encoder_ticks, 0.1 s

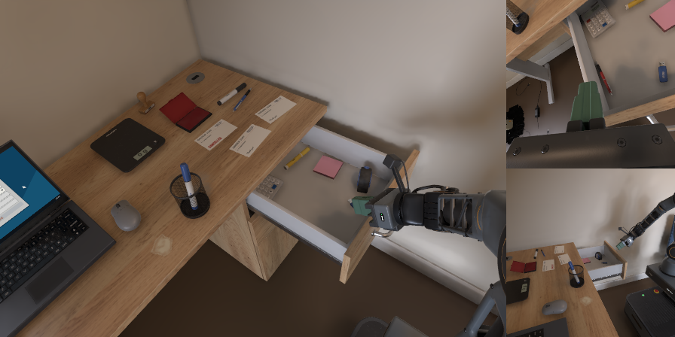R joints 62 4 141 -92 -49 66, 348 -239 221, 83 4 -56, -17 -94 -31, 0. Torso joints 275. Camera 203 193 887, 49 -43 -76, -77 -63 -13
2752,2091,3655,1002,1495,2795,0,275

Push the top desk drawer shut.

2869,2176,3656,950,1398,2691,0,275
